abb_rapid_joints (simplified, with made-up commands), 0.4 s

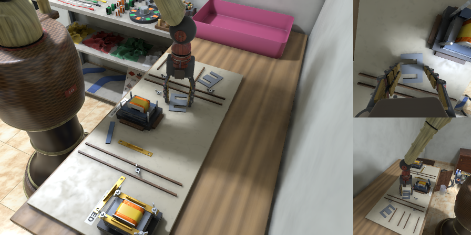R joints -13 32 30 88 0 30 83, 605 130 37, 0 0 -100, -94 -34 0, 73. Torso joints 260. Base. Camera 875 -547 692, -26 64 -72, 91 41 4
MoveAbsJ [-12.7,32.0,29.6,87.5,-0.3,30.5,83.2], v10, fine, tool0;
g_MoveTo 73.5;
Set_torso [260.0];
Set_base [0.0,0.0,0.0];

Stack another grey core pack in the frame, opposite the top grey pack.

MoveAbsJ [-12.5,30.5,29.2,88.2,0.5,31.4,81.8], v20, fine, tool0;
